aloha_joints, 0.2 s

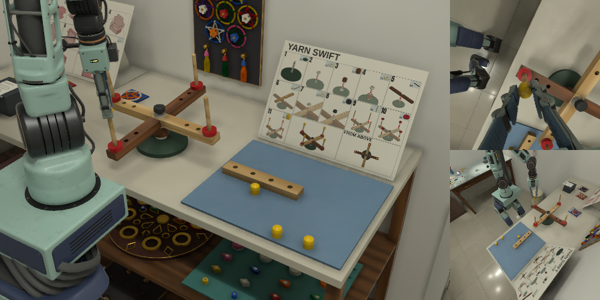R joints -57 -4 -29 135 -6 44 83, 318 132 989, 9 0 -100, 78 62 7, 24. Torso joints 340. Base. Camera -554 -721 1610, 73 43 -54, 50 -86 0
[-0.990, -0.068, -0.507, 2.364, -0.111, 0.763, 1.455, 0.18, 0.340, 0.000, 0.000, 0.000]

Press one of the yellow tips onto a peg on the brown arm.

[-0.978, -0.045, -0.526, 2.333, -0.066, 0.795, 1.393, 0.11, 0.339, 0.000, 0.000, 0.000]
